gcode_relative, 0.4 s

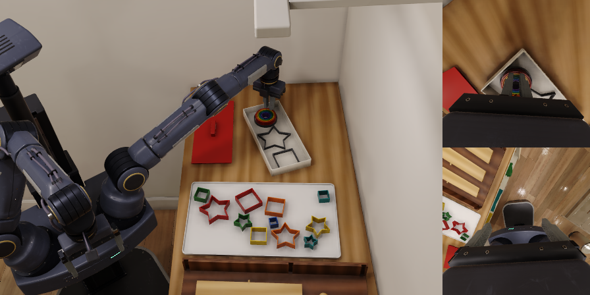R 376 7 311, 0 0 -100, 0 -100 0, 110. L -33 809 51, 0 0 -100, 90 43 0, 12. Base. Camera 1091 2 1358, -60 31 -74, 53 84 -8

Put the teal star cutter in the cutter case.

T1 G91 G1 X0.1 Y-0.5 Z0.0
T2 G91 G1 X79.0 Y-34.2 Z12.4 A0.5 B0.1 C-5.7 S49.2
